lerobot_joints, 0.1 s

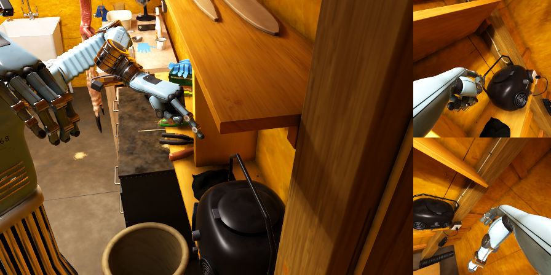R joints 133 59 -74 104 93 -92 75, 432 -21 430, 0 0 -100, 100 0 0, 108, tips 16 23 126, 25 155 127, 7 155 127, -11 156 122, -28 156 103. L joints 2 101 20 136 62 -65 70, 449 299 242, 21 -5 -98, -97 -16 -20, 0, tips 34 -119 85, 32 -167 127, 6 -63 69, -9 -58 63, -22 -57 57. Torso joints 740. Camera 938 -297 740, -46 69 -56, 83 55 0
{"right_j1.pos": 132.6, "right_j2.pos": 58.9, "right_j3.pos": -73.8, "right_j4.pos": 104.3, "right_j5.pos": 93.4, "right_j6.pos": -92.5, "right_j7.pos": 75.4, "right_grip.pos": 100, "right_thumb_x.pos": 16.1, "right_thumb_y.pos": 22.8, "right_thumb_z.pos": 126.3, "right_index_x.pos": 24.9, "right_index_y.pos": 155.3, "right_index_z.pos": 127.3, "right_middle_x.pos": 6.5, "right_middle_y.pos": 155.1, "right_middle_z.pos": 127.3, "right_ring_x.pos": -11.4, "right_ring_y.pos": 155.8, "right_ring_z.pos": 122.5, "right_little_x.pos": -28.0, "right_little_y.pos": 155.9, "right_little_z.pos": 103.0, "left_j1.pos": 1.6, "left_j2.pos": 100.6, "left_j3.pos": 20.4, "left_j4.pos": 135.9, "left_j5.pos": 61.8, "left_j6.pos": -64.8, "left_j7.pos": 69.8, "left_grip.pos": 0, "left_thumb_x.pos": 34.0, "left_thumb_y.pos": -118.5, "left_thumb_z.pos": 85.4, "left_index_x.pos": 31.9, "left_index_y.pos": -167.0, "left_index_z.pos": 127.3, "left_middle_x.pos": 5.7, "left_middle_y.pos": -62.8, "left_middle_z.pos": 68.9, "left_ring_x.pos": -9.4, "left_ring_y.pos": -58.4, "left_ring_z.pos": 62.7, "left_little_x.pos": -21.8, "left_little_y.pos": -57.5, "left_little_z.pos": 57.0, "t1.pos": 740.0}

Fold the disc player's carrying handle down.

{"right_j1.pos": 132.6, "right_j2.pos": 58.9, "right_j3.pos": -73.8, "right_j4.pos": 104.2, "right_j5.pos": 93.4, "right_j6.pos": -92.5, "right_j7.pos": 75.3, "right_grip.pos": 100, "right_thumb_x.pos": 16.1, "right_thumb_y.pos": 22.8, "right_thumb_z.pos": 126.3, "right_index_x.pos": 24.9, "right_index_y.pos": 155.3, "right_index_z.pos": 127.3, "right_middle_x.pos": 6.6, "right_middle_y.pos": 155.1, "right_middle_z.pos": 127.3, "right_ring_x.pos": -11.4, "right_ring_y.pos": 155.8, "right_ring_z.pos": 122.5, "right_little_x.pos": -28.0, "right_little_y.pos": 155.9, "right_little_z.pos": 103.0, "left_j1.pos": 12.2, "left_j2.pos": 97.5, "left_j3.pos": 8.8, "left_j4.pos": 135.8, "left_j5.pos": 58.4, "left_j6.pos": -69.8, "left_j7.pos": 73.3, "left_grip.pos": 0, "left_thumb_x.pos": 33.9, "left_thumb_y.pos": -118.5, "left_thumb_z.pos": 85.3, "left_index_x.pos": 31.6, "left_index_y.pos": -167.4, "left_index_z.pos": 126.6, "left_middle_x.pos": 5.7, "left_middle_y.pos": -62.4, "left_middle_z.pos": 69.1, "left_ring_x.pos": -9.9, "left_ring_y.pos": -58.5, "left_ring_z.pos": 63.5, "left_little_x.pos": -20.6, "left_little_y.pos": -57.3, "left_little_z.pos": 56.9, "t1.pos": 739.5}
